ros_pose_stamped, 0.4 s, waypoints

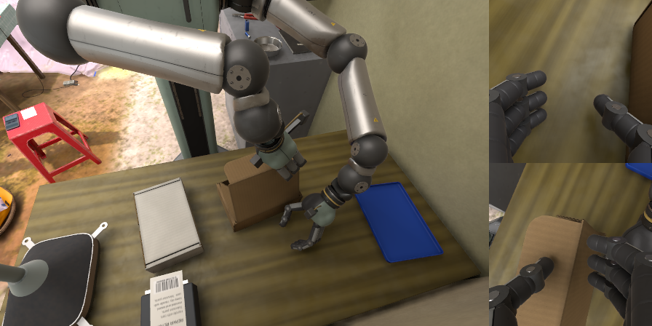R 530 222 219, -20 40 -89, 90 44 0, 35, tips 0 -27 145, 23 26 146, 0 26 147, -23 26 146. L 667 234 37, 20 -64 -75, -95 -30 0, 49, tips 0 34 145, 23 -33 147, 0 -33 147, -23 -33 147. Base. Camera 814 38 674, -54 16 -82, 25 97 2
right_pose: {position: {x: 0.5302, y: 0.2219, z: 0.2186}, orientation: {x: -0.515, y: -0.826, z: -0.122, w: 0.195}}
right_gripper: {position: 0.0349}
right_thumb: {thumb_x: 0.0000, thumb_y: -0.0269, thumb_z: 0.1447}
right_index: {index_x: 0.0230, index_y: 0.0257, index_z: 0.1461}
right_middle: {middle_x: 0.0000, middle_y: 0.0257, middle_z: 0.1465}
right_ring: {ring_x: -0.0230, ring_y: 0.0257, ring_z: 0.1464}
left_pose: {position: {x: 0.6666, y: 0.2342, z: 0.0366}, orientation: {x: 0.753, y: -0.553, z: 0.288, w: 0.211}}
left_gripper: {position: 0.0494}
left_thumb: {thumb_x: 0.0000, thumb_y: 0.0342, thumb_z: 0.1451}
left_index: {index_x: 0.0230, index_y: -0.0334, index_z: 0.1468}
left_middle: {middle_x: 0.0000, middle_y: -0.0329, middle_z: 0.1466}
left_ring: {ring_x: -0.0230, ring_y: -0.0332, ring_z: 0.1470}
base: {forward: 0.0000, left: 0.0000, turn_left: 0.000}

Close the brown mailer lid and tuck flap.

right_pose: {position: {x: 0.5073, y: 0.2193, z: 0.1881}, orientation: {x: -0.512, y: -0.830, z: -0.142, w: 0.169}}
right_gripper: {position: 0.0354}
right_thumb: {thumb_x: 0.0000, thumb_y: -0.0276, thumb_z: 0.1450}
right_index: {index_x: 0.0230, index_y: 0.0264, index_z: 0.1460}
right_middle: {middle_x: 0.0000, middle_y: 0.0253, middle_z: 0.1464}
right_ring: {ring_x: -0.0230, ring_y: 0.0255, ring_z: 0.1465}
left_pose: {position: {x: 0.6669, y: 0.2343, z: 0.0364}, orientation: {x: 0.752, y: -0.553, z: 0.288, w: 0.212}}
left_thumb: {thumb_x: 0.0000, thumb_y: 0.0338, thumb_z: 0.1456}
left_index: {index_x: 0.0230, index_y: -0.0332, index_z: 0.1468}
left_middle: {middle_x: 0.0000, middle_y: -0.0332, middle_z: 0.1467}
left_ring: {ring_x: -0.0230, ring_y: -0.0328, ring_z: 0.1469}
